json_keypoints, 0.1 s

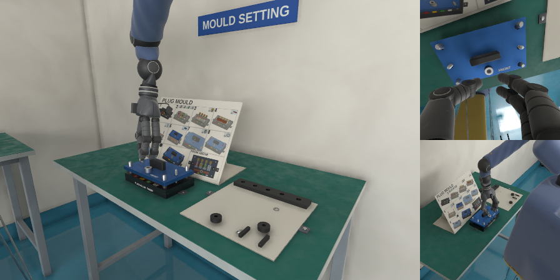R 589 -114 901, -17 -11 -98, 1 -99 11, 30, tips 0 -27 177, 15 25 178, -15 24 178. Base. Camera 378 -854 1136, 51 82 -26, 85 -53 -1
{"arm": {"points": [609.4, -100.6, 1018.3, 588.7, -89.7, 898.1, 589.3, -139.0, 903.7], "thumb": [0.0, -27.5, 176.6], "index": [15.2, 25.0, 178.2], "middle": [-15.2, 24.4, 178.1]}, "base": [0.0, 0.0, 0.000]}

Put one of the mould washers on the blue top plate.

{"arm": {"points": [609.7, -100.4, 1028.4, 588.6, -90.1, 908.2, 589.2, -138.7, 913.8], "thumb": [0.0, -26.3, 176.4], "index": [15.2, 25.2, 178.3], "middle": [-15.2, 24.5, 178.1]}}
